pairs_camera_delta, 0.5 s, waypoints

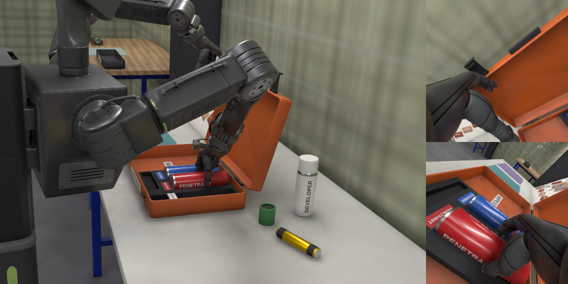R -27 102 1439, -13 95 29, -31 -32 90, 45, tips 12 9 105, 19 67 105, 5 67 105, -9 36 47, -18 35 42. L -8 -205 1542, -5 95 32, -89 10 -44, 81, tips 13 11 103, 20 -89 104, 5 -90 105, -8 -33 56, -18 -32 50. Base. Camera 607, 5 -95 -32

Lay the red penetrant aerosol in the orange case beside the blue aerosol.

R: position x=-1 y=+3 z=+1 rotation rx=-0.2 ry=-0.3 rz=+0.7 grip=-14 thumb thumb_x=+0 thumb_y=+8 thumb_z=-1 index index_x=+0 index_y=-5 index_z=-1 middle middle_x=+0 middle_y=-5 middle_z=-1 ring ring_x=+0 ring_y=+0 ring_z=+0 little little_x=+0 little_y=+0 little_z=+0 | L: position x=-1 y=+0 z=+0 thumb thumb_x=+0 thumb_y=+0 thumb_z=+0 index index_x=+0 index_y=+0 index_z=+0 middle middle_x=+0 middle_y=+0 middle_z=+0 ring ring_x=+0 ring_y=+0 ring_z=+0 little little_x=+0 little_y=+0 little_z=+0 | base forward=+0 left=+0 turn_left=+0.0
